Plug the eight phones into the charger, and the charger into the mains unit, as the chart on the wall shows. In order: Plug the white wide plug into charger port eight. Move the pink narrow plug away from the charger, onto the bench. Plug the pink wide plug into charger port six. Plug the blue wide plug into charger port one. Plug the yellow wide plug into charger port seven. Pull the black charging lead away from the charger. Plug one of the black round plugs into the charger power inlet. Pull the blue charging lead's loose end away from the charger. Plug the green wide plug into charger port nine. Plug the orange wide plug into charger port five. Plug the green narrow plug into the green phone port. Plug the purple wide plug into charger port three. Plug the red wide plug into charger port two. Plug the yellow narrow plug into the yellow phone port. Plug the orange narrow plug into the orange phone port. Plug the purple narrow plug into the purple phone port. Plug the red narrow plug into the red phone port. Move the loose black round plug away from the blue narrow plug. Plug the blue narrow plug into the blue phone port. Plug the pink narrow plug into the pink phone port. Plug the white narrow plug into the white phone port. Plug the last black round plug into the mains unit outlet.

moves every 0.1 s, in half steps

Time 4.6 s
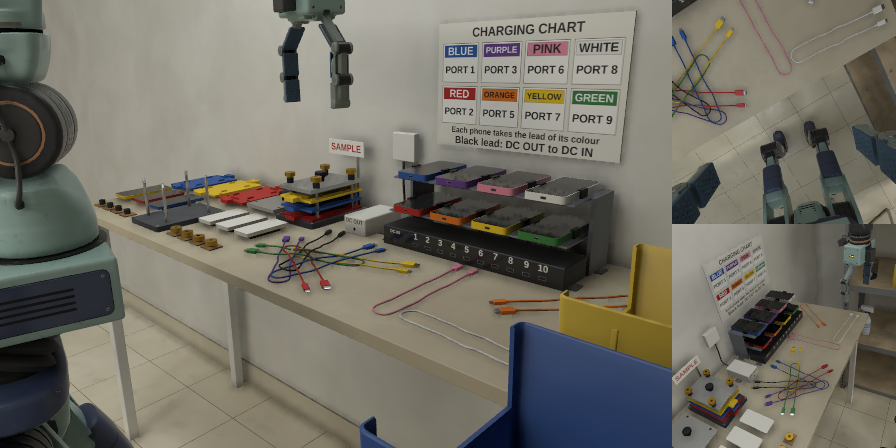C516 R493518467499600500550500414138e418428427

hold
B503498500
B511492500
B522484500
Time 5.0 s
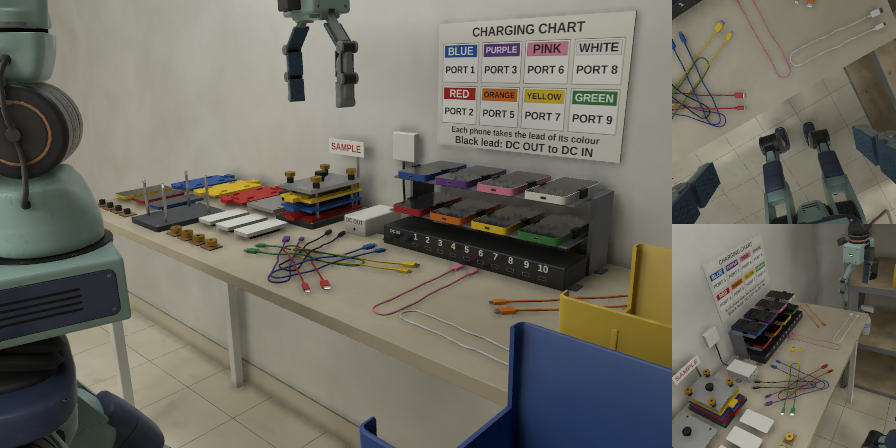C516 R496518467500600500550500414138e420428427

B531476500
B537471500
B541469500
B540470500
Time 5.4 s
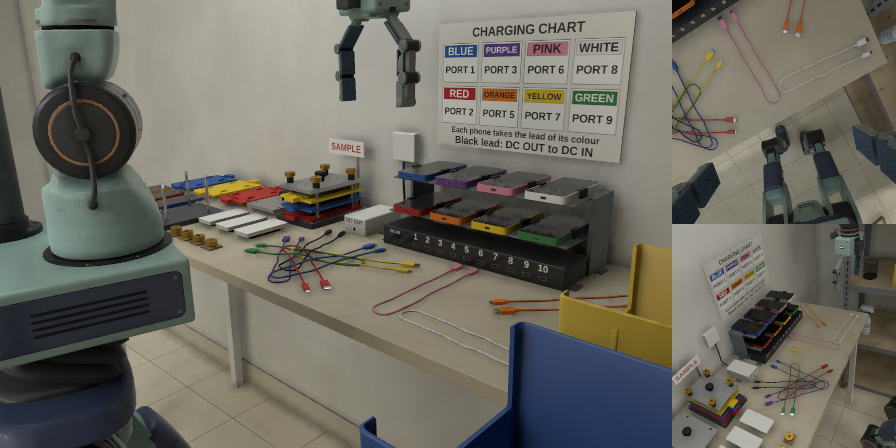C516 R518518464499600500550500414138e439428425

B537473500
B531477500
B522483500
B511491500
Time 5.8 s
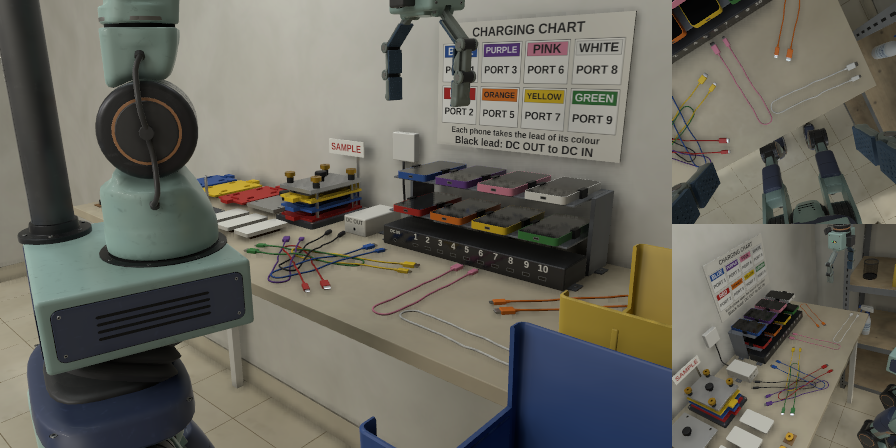C516 R533518462499600500550501414138e457428423

hold
hold
hold
hold
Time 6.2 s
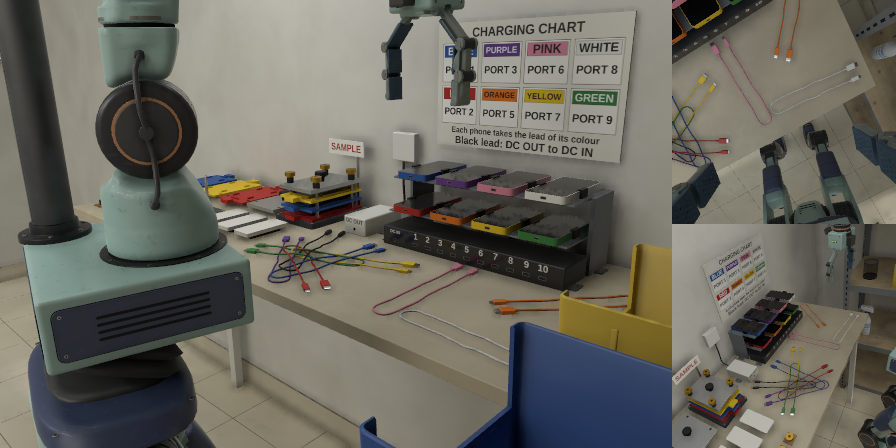C516 R533518462499600500550500414138e457428423

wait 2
R501502498
R503508493497502501500
R505522483490508502500
R510536472485512504500
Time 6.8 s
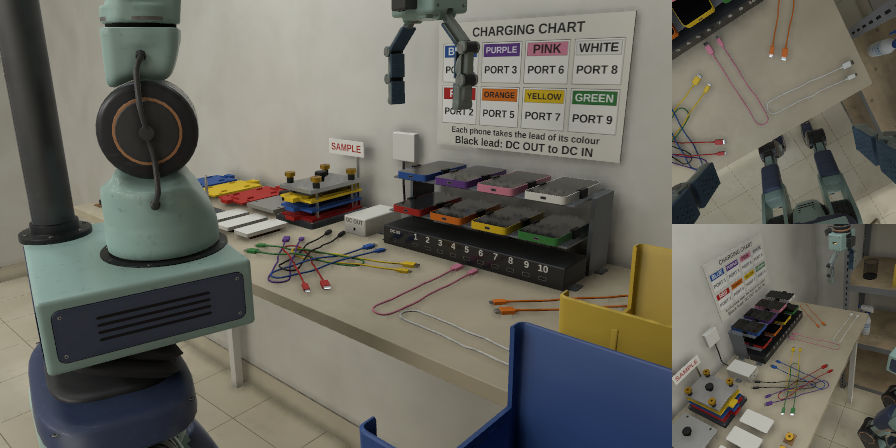C516 R533521460498600497548498412138e459429423

R515548461481516505500
R516560448476518505500e555510500
R518568440474520504500e565514491
R521572433475522502500e572518486
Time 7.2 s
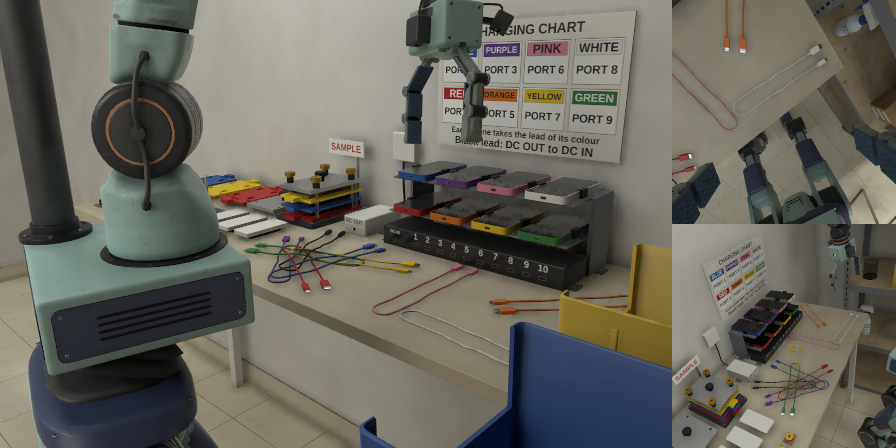C516 R537533450493598480536484408138e471431423

R523576434474524499500e580524478
R525578434476524496500e583530465
R527578440482522492500e580536452
R528572447488520488500e572540440
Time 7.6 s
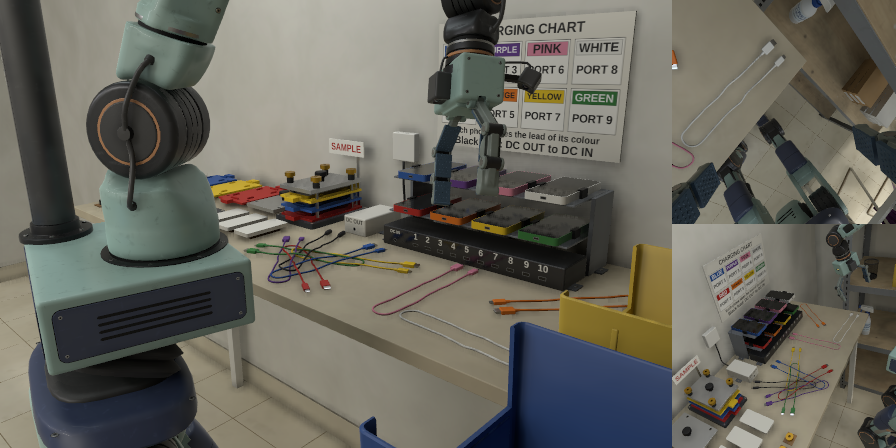C516 R541548437490594466521469407138e489438416

R531568455494522484500e567546427
R534560467500522480500e556548418
R538550478507522475500e544552410
R545540487513524471500e532554403
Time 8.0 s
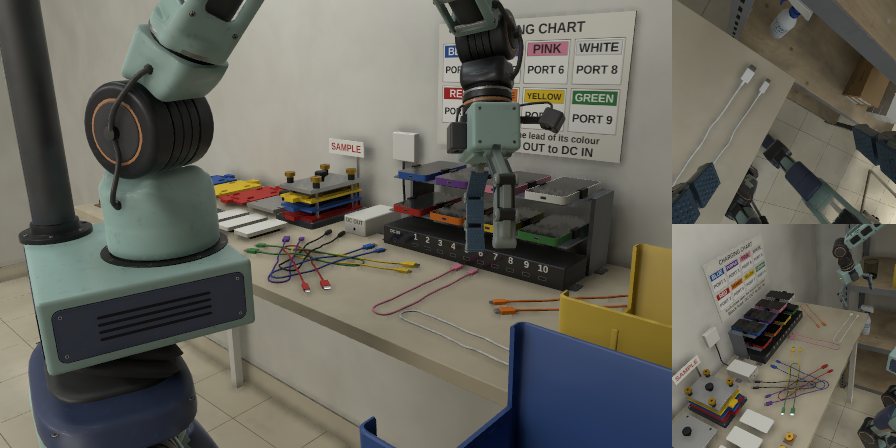C516 R550564428497594465498465406138e503449398

R549528493517526470500e520554406
R550516496520526469500e509552410
R549504498522526470500e500548417
R545494496521524472500e493544427
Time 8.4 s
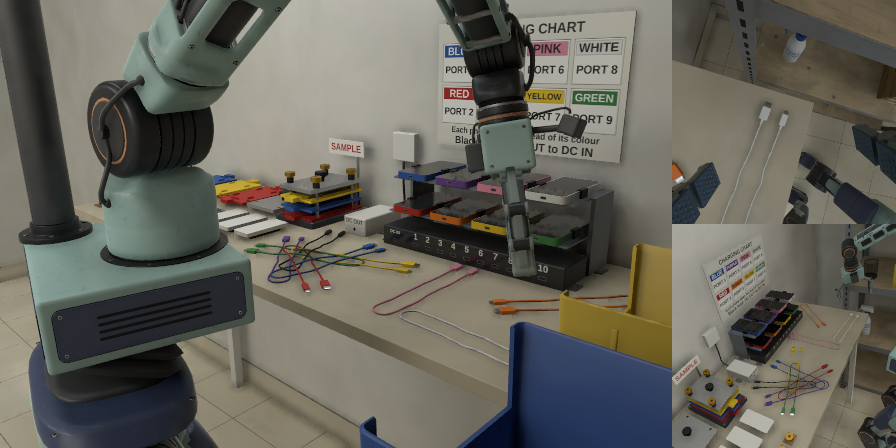C516 R561567427513597478473482406138e506460378

R541490496519520476500e490540439
R535488496515518480500e489532451
R526488496511512485500e490522467
R514492498506508492500e494512480
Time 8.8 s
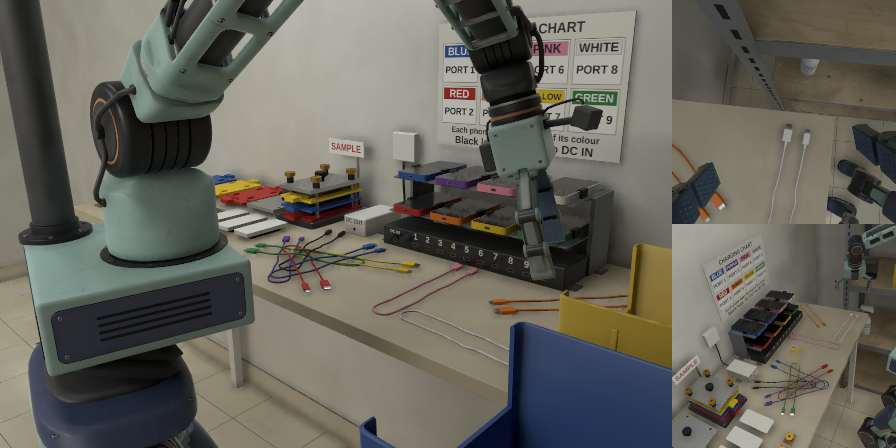C516 R569565426525596487458498409138e503468367

hold
hold
hold
hold
R502510501500504500488
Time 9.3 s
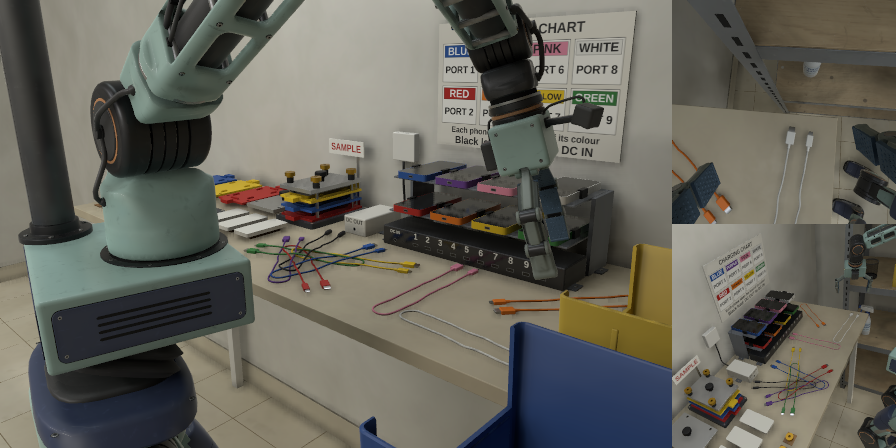C516 R569564426526596487457500410138e503468367

R502522501500510500460
R501540503500520500460
R501552503500528500460
R503560503500530500460e538528519
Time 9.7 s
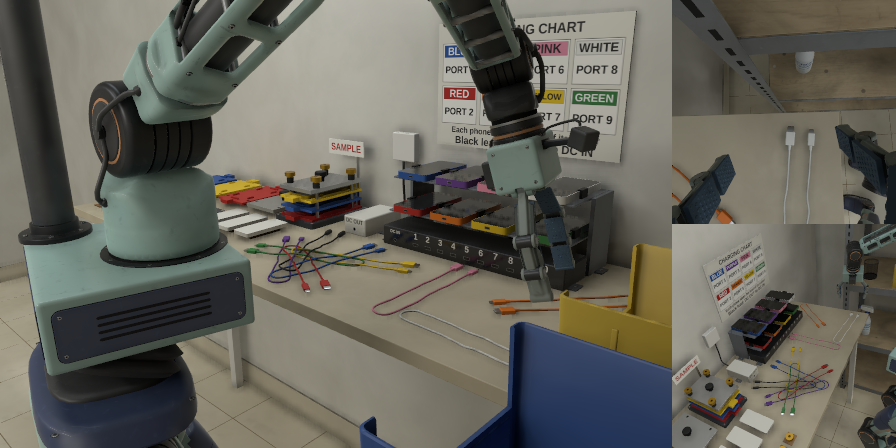C516 R569573426524596484444499417105e508470370

R503564503501532498460e540536518
R501562503503532499460e536534518
R500556504502528501460e531530518
R501540503500520500460e524524515
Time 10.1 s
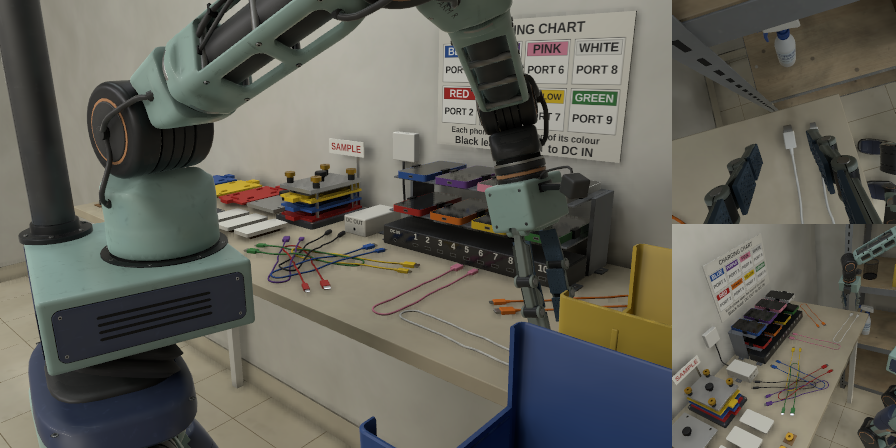C516 R570586427519596479426500432047e517478375

R500526500498514499500
R498512499
hold
hold
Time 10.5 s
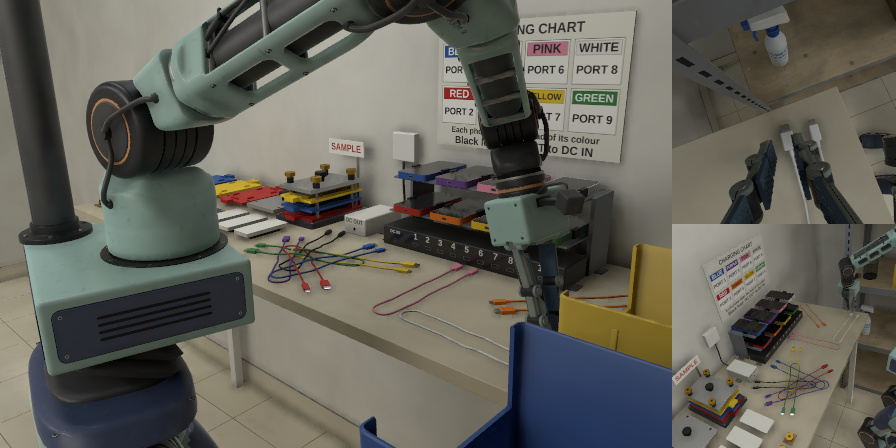C516 R570590427518596477422500437021e519480376

hold
hold
R499512497504500502500
R497524497505500502500
R498526495
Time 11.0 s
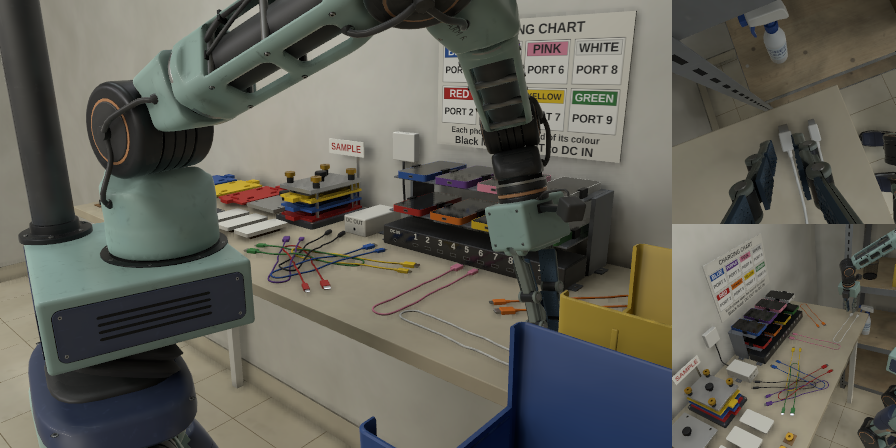C516 R569592426517596479422500437021e519481375

R499524497
R498522499
R500520500
Re503510497
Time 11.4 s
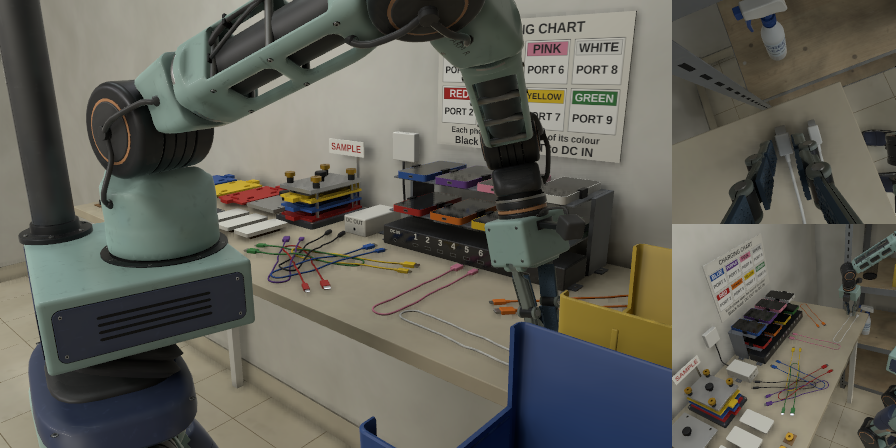C516 R569597426517596480422500437021e520484375

hold
R500500500
hold
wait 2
R500502500
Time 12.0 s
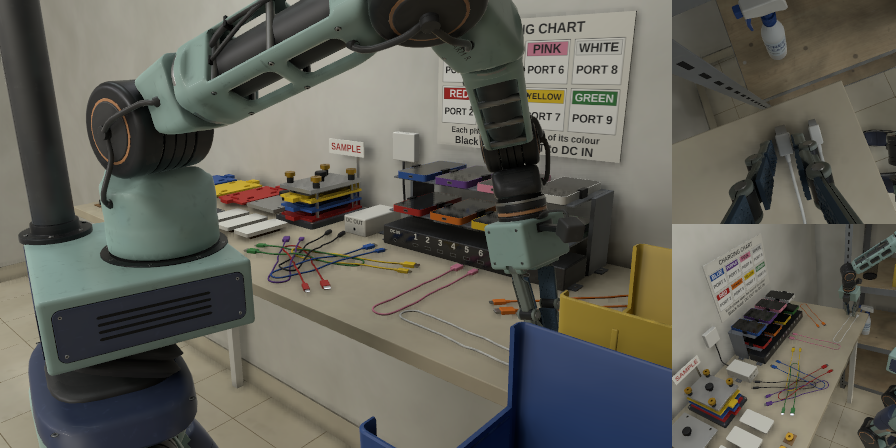C516 R569597426517596480422500437021e520485375

R500504500500498500479
hold
hold
hold
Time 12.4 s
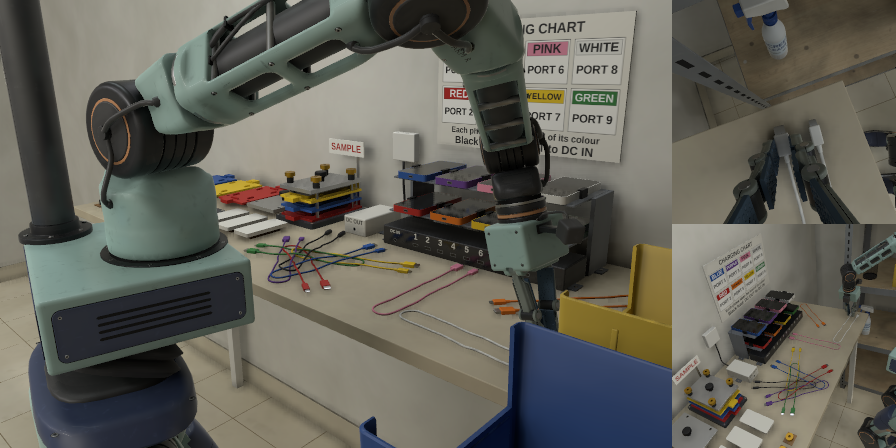C516 R569598426517596480423500436015e520485375

hold
hold
hold
hold
R501484503
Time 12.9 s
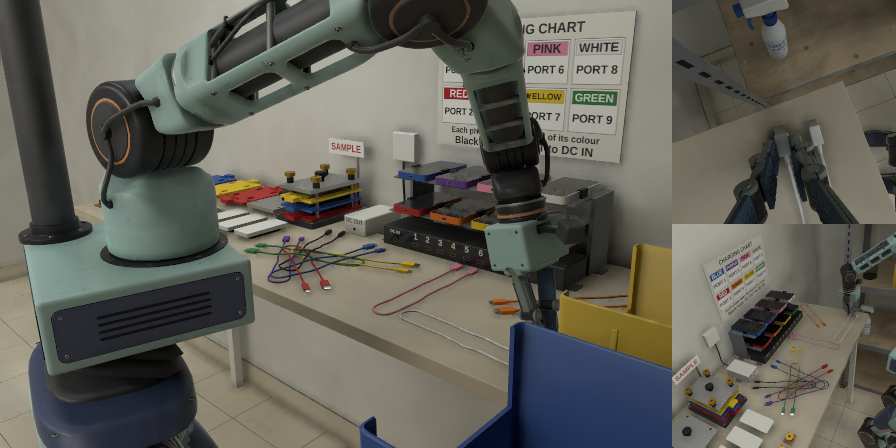C516 R569598426517596480423500436015e520485375

R500466509500498500500
R498456530500482500500e493478506
R499456556500464500500e499482513
R500472574498446499500e508492521
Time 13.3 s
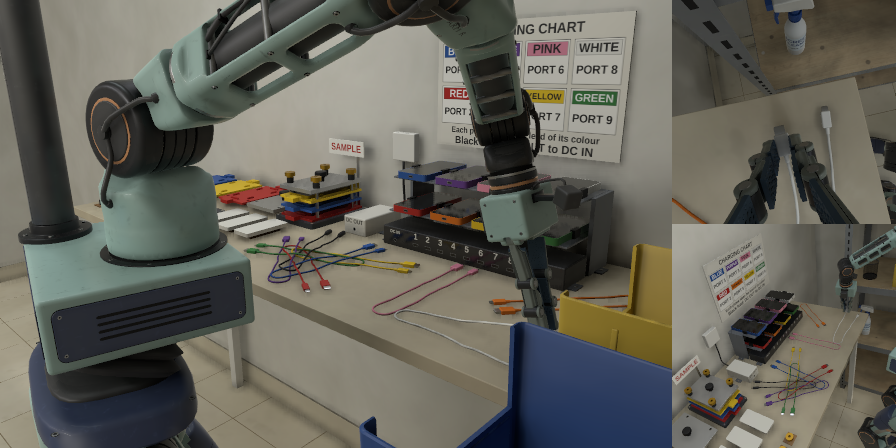C516 R569588435521596483436501423015e519480376

R502488586498434499500e514502524
R502498599501428498500e521512527
R501500607501426498500e525516533
R501500612501426498500e526520535
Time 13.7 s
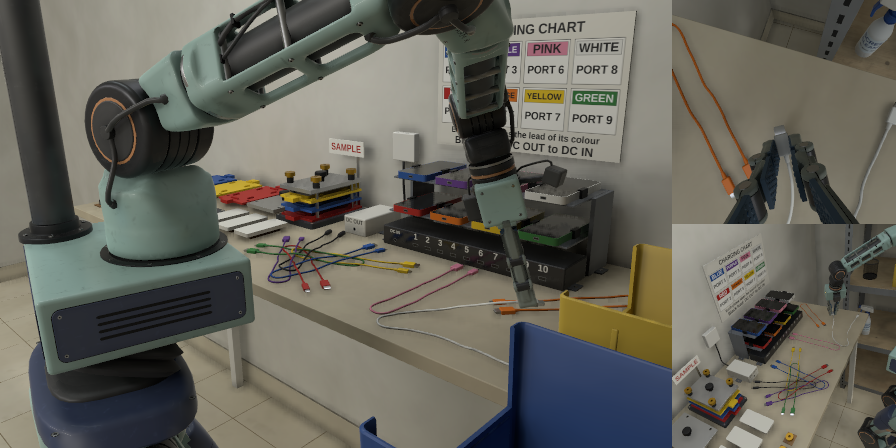C516 R569588457528596497487500401015e524482383

R500500614501424498500e527526538
R500500614501424498500e527528538
R499500611503426499500e525530537
R499504598503432499500e522532534
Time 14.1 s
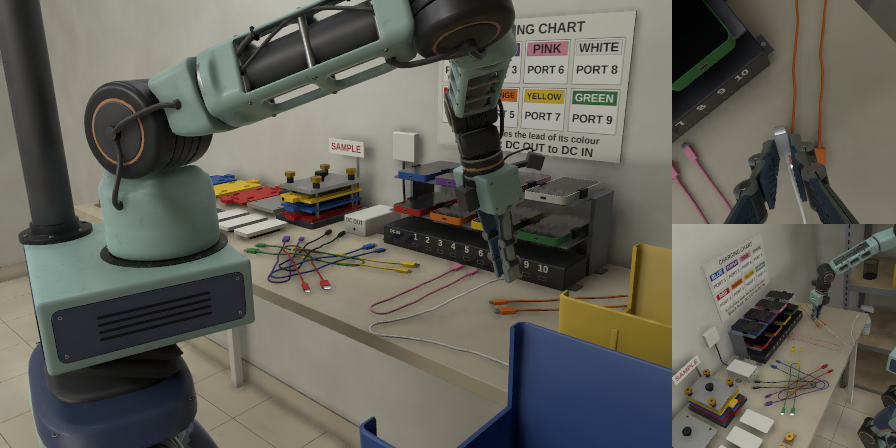C516 R569588481525596513542501409015e530488392

R499512581501440498500e521534531
R500524564501452498500e519536530
R501532553501464498500e518538530
R506528540503480499500
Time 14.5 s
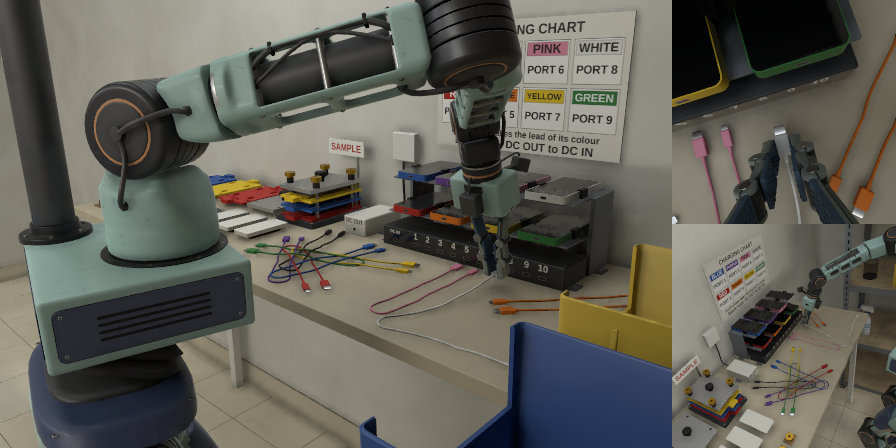C516 R569593495520596521569501428015e534496400

R512518527
R513512519500498500500
R515508515
R509504510
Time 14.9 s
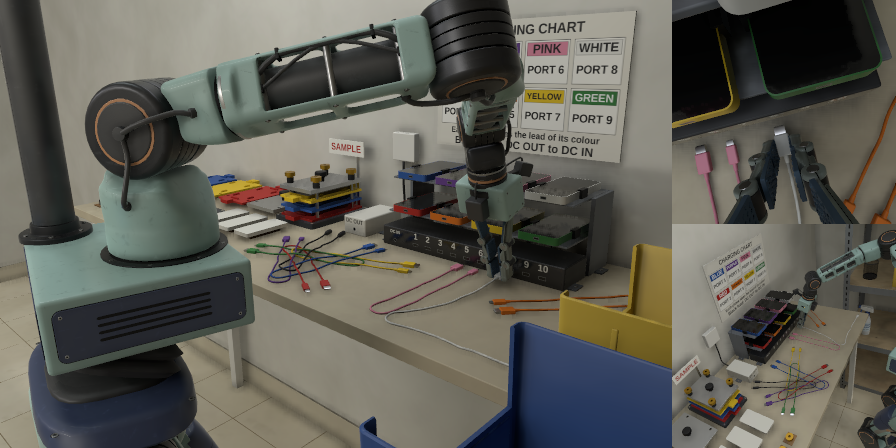C516 R572596499520596521571501429015e536500404

hold
hold
hold
hold
R505496502497500503500
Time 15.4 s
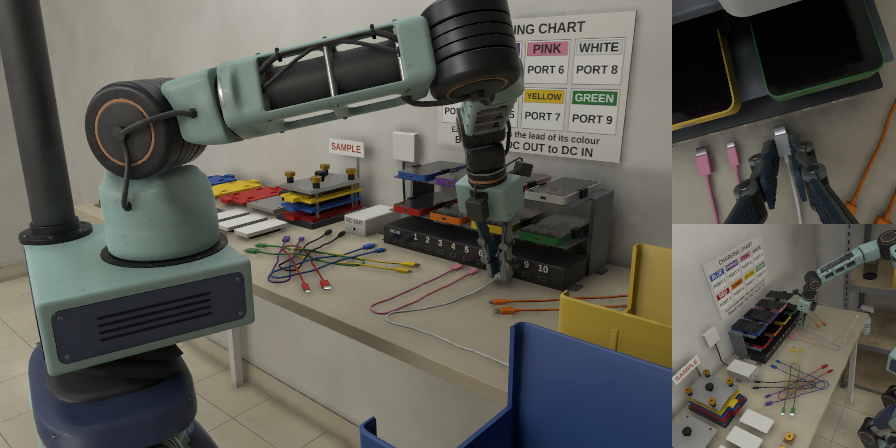C516 R572596500520596521571501429015e536500405

R511492505493500506500
R509494508
R508498508
R509500508
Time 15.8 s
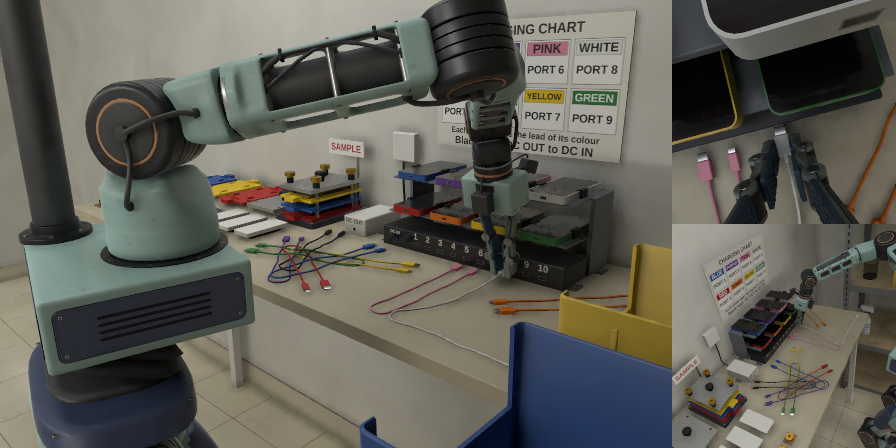C516 R574595501517597518570500429015e537500409

R510500511
R514500513
R519500517
R517500516
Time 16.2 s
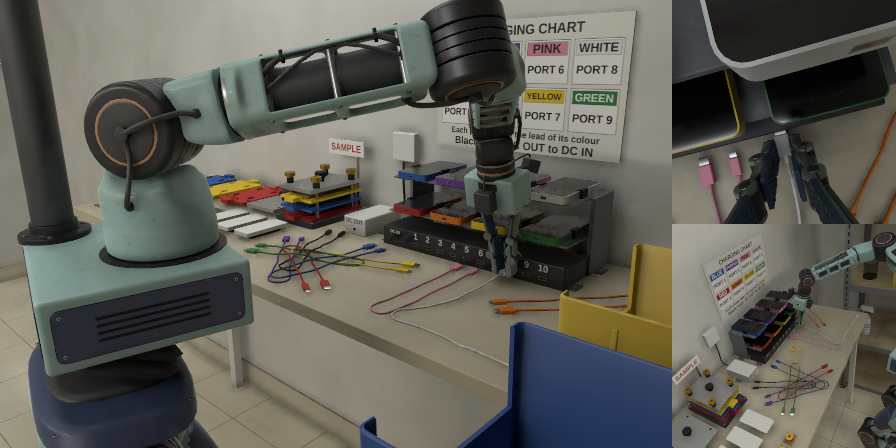C516 R576595502516597517571501429015e537501411

hold
R507500505
R504500502e500500491
R501500498e500500491
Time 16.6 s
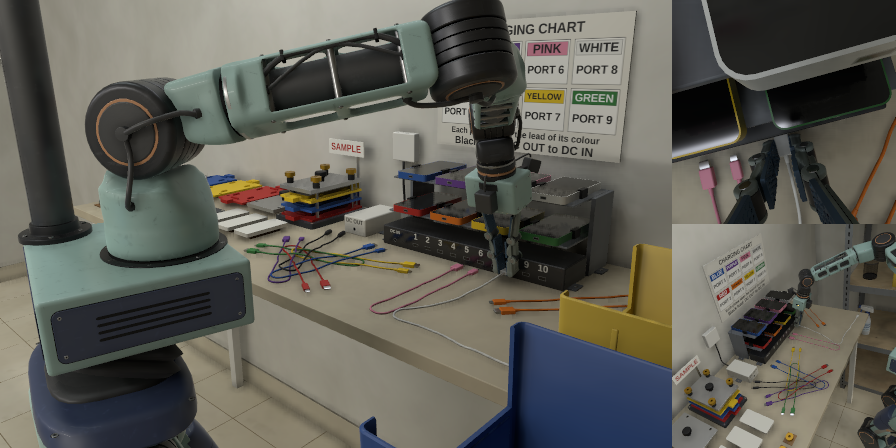C516 R576595503517597518571500429015e537501411

R499498497e500502491
R499498497
hold
R499498497
hold
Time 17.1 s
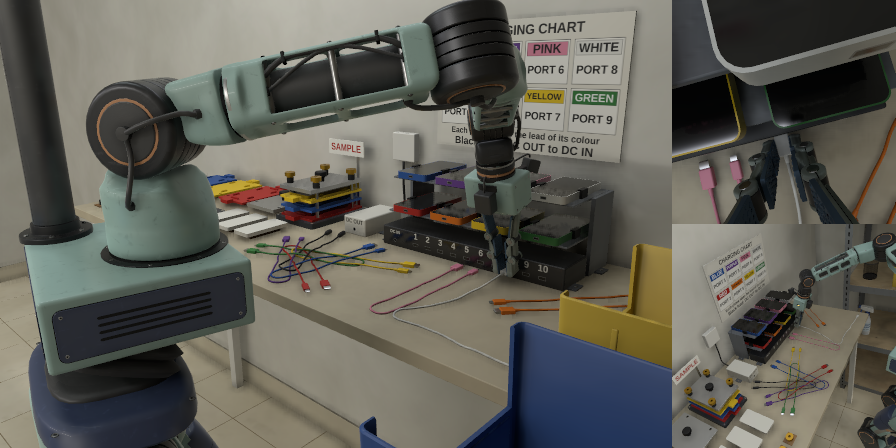C516 R576595502518597519571501429015e537501410

R499498497500502500510
R499498497500502500507
hold
hold
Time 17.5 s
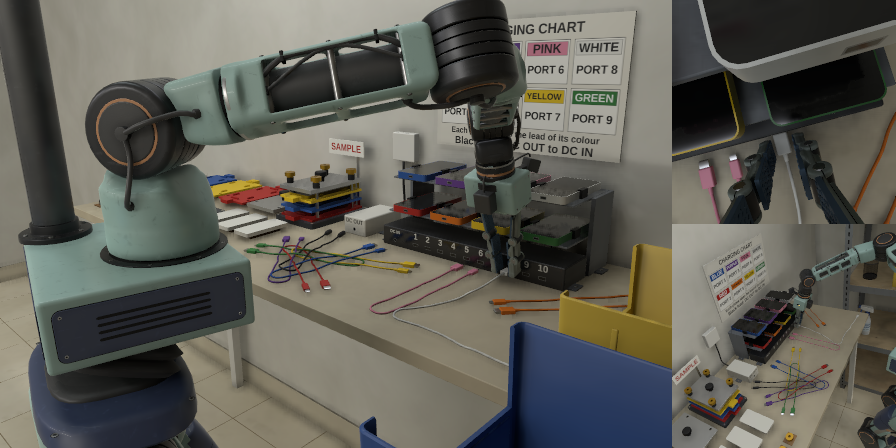C516 R576595502518597518570501429023e537501409

R498498499
R497490497
R493480497
R477474507
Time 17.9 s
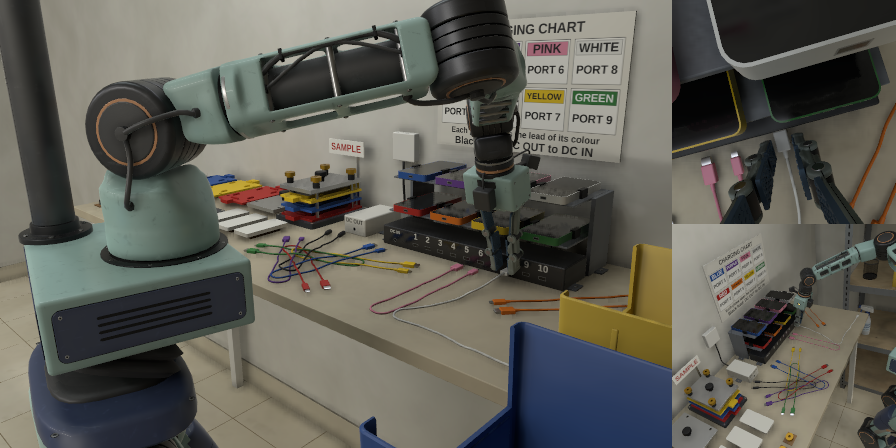C516 R575593502518597518570501429022e536499409

R463476521501500498497
R455486533502498496500e498486514
R453496538503500497500e500494520
R462498531e500494520
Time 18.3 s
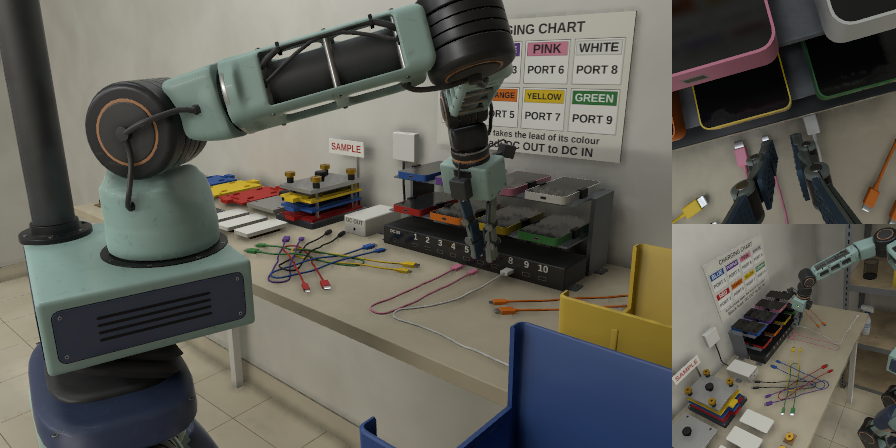C516 R566589508520596520570500429019e536496411

R476498520501500498500e501496513
R487500510e500498504
R497502503
hold
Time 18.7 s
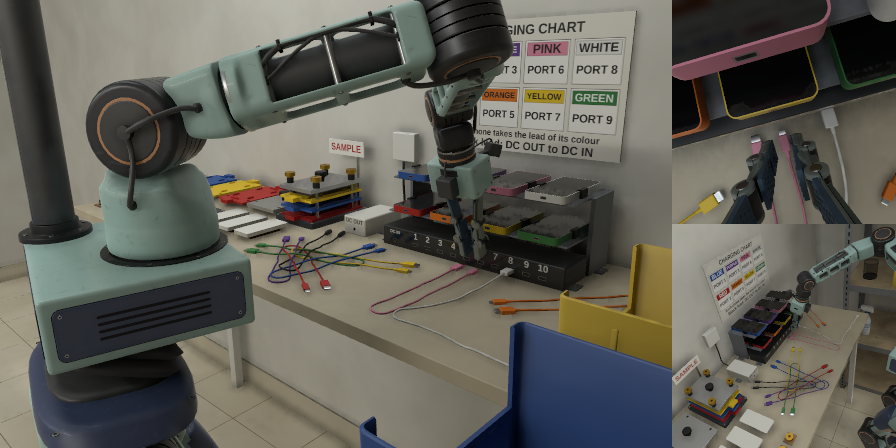C516 R562589511521596520570500429019e536495414

hold
R500510500502498501500
R500524500502496501500
R500530500
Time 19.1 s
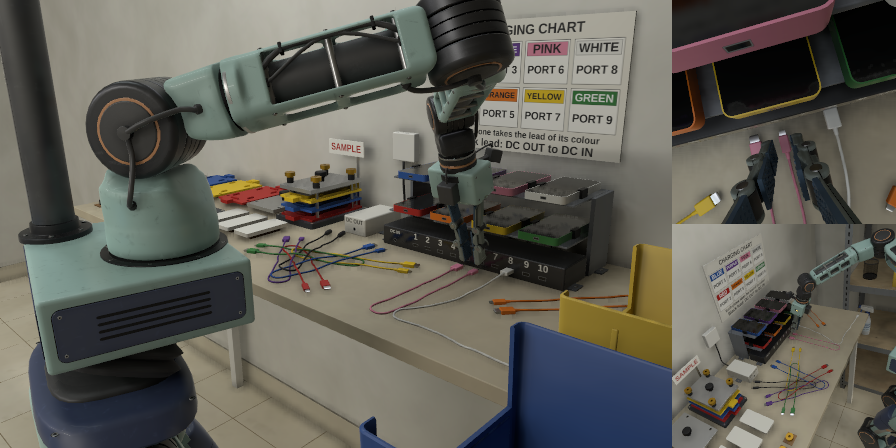C516 R562592511520596521571501430019e536496413

R497530501
R498528499
R500522500500498500481
R500512500
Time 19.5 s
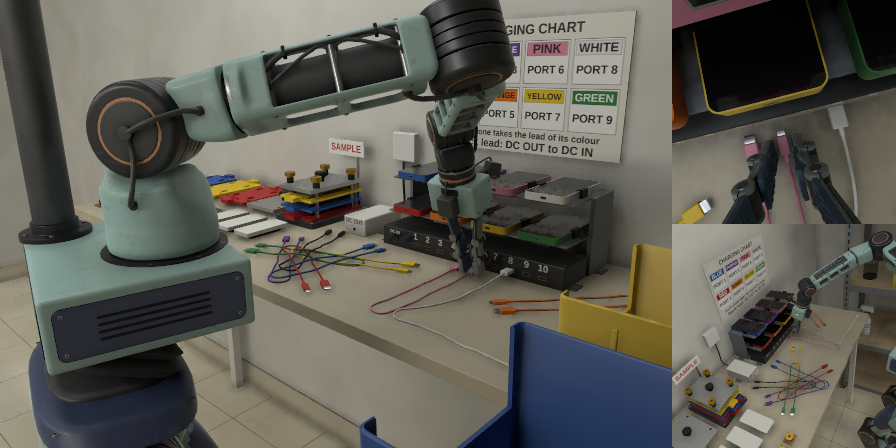C516 R562598511520596521572501430015e537499414

hold
hold
hold
hold
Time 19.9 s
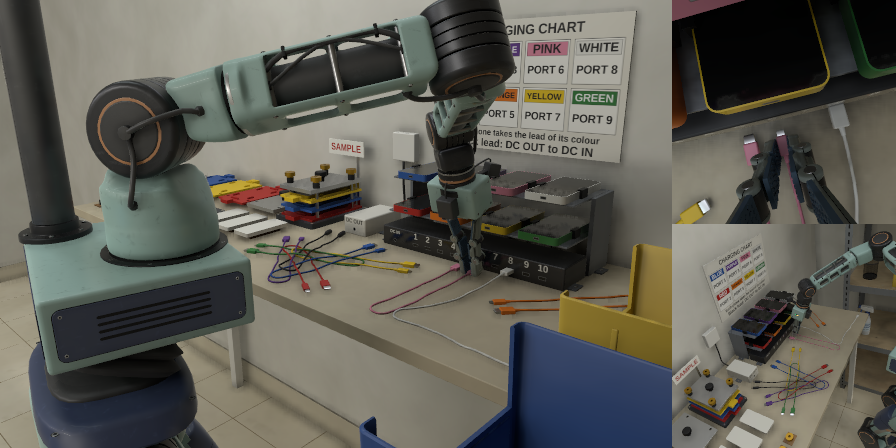C516 R562598511520596521572501430011e537499414

R500498500
R500484500
R500468496500502500500e497488492
R501456474499512502500e492474474
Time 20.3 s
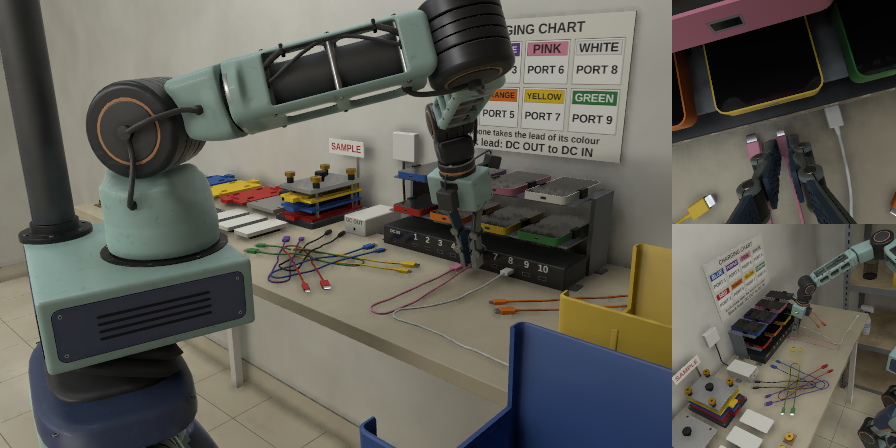C516 R562593510520596521571501429011e537498413

R498454451501524503500e485460459
R498468429500538500500e483460453
R498488416499550502500e483466455
R498498401499558502500e479466449
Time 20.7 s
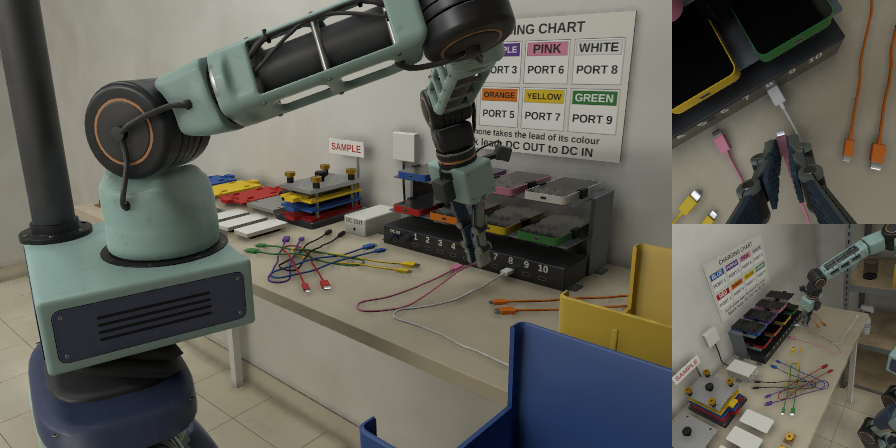C516 R562588493525596514544501410011e533489404

R495500386499560502500e475466443
R496500380499562502500e472468444
R495502382497564501500e471472446
R495504397497560501500e477480459
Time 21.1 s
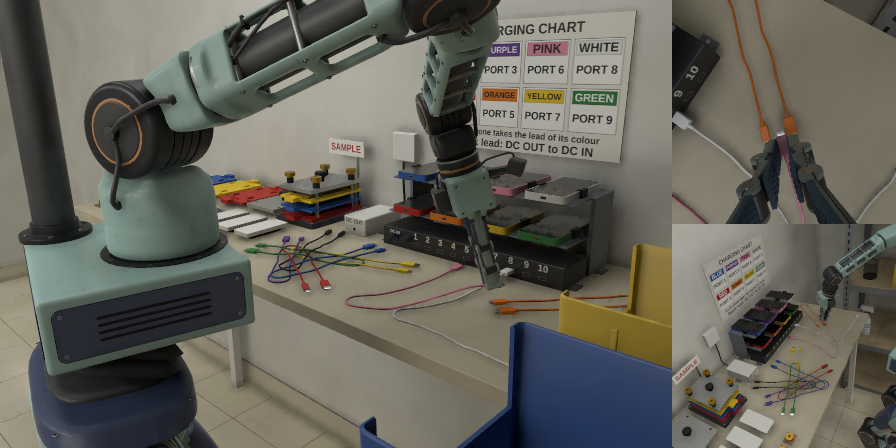C516 R560588467529596501499501400011e527482390

R498508416497552501500
R499520432499538502500
R498532445499524502500
R500534461499514502500
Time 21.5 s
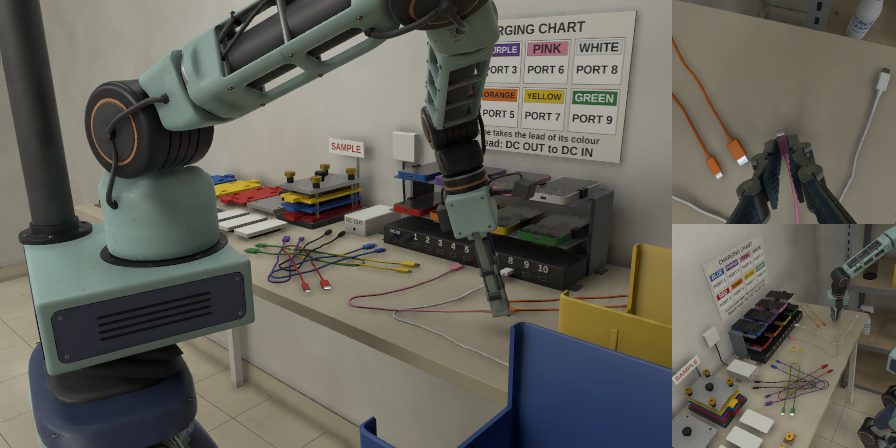C516 R560593453527596493473501404011e524481384

R504528480500508500500
R508524491e508520497
R510522493498500499510e508520497
R506514496500500500508
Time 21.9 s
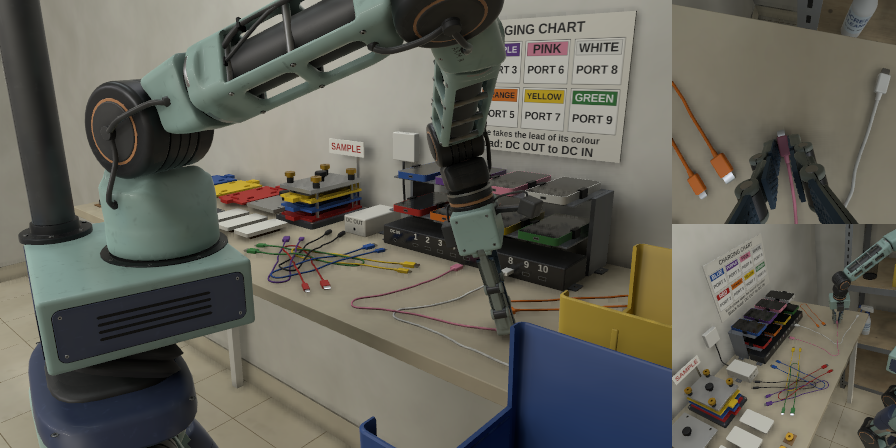C516 R562598451527596492471500404017e525485383

hold
hold
hold
hold
R500484500
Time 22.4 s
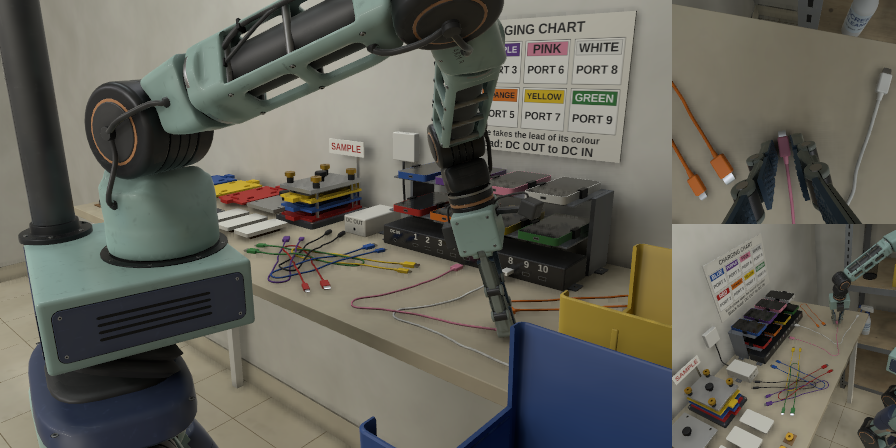C516 R562598451527596492470501404019e525485383

R501466503
R498454519498492499500
R496454538498482499503
R493468565500470500500e508494526
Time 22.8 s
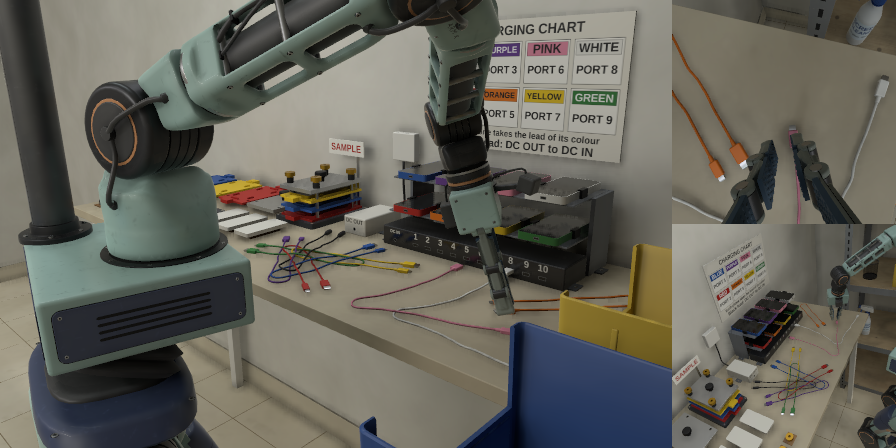C516 R561590454528596493475500403019e523479385

R493486585500460500500e521512536
R492498603500452500500e528518551
R491500619500446500500e530522561
R487500623500444500500e530528566
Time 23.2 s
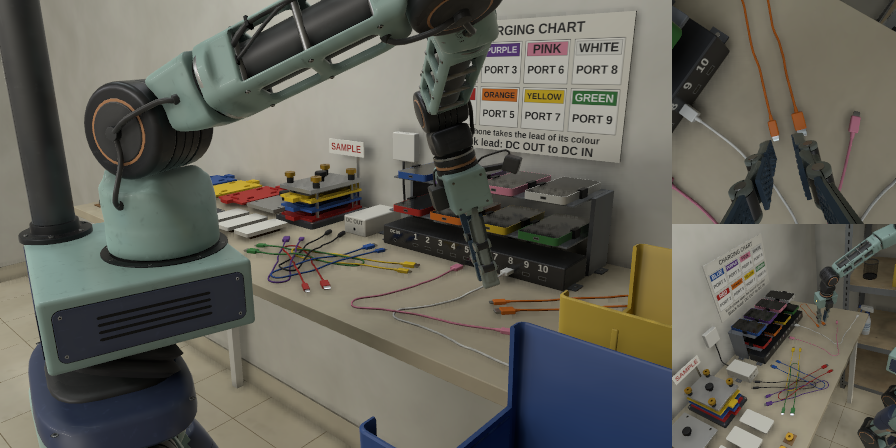C516 R559588477528596503512500401022e529483396

R488500621501444498500e526528564
R488500611503442499500e521528557
R490500603503442499500e518528549
R492504593503454499500e515528550
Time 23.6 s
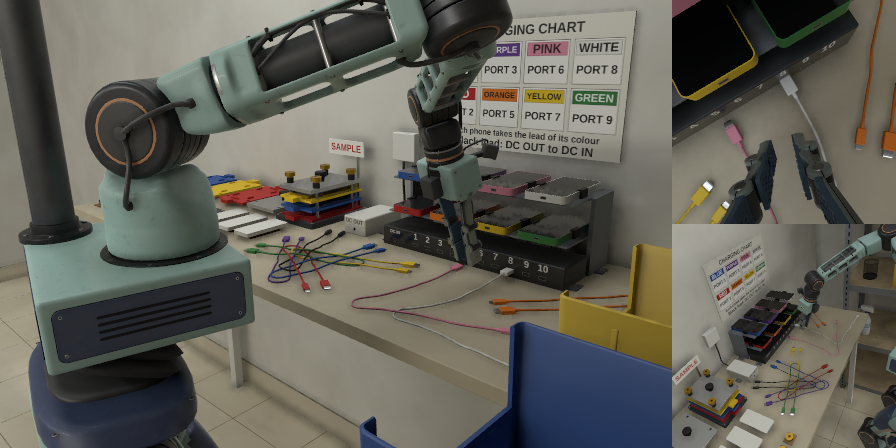C516 R557587502524596515553500415022e534489409

R492506582502468501500e512526553
R494506563500478500500e507522543
R495506541503486499500
R498504519503494499500
